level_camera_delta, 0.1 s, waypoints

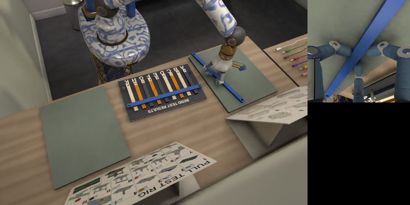R 322 739 575, 0 100 0, -82 0 -57, 30, tips 0 -23 133, 20 12 132, -19 11 132. Base. Camera 751, 2 87 50, 100 -3 0

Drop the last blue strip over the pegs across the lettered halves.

R500502500500500501494t500502501i496498498m504498498 B500499500
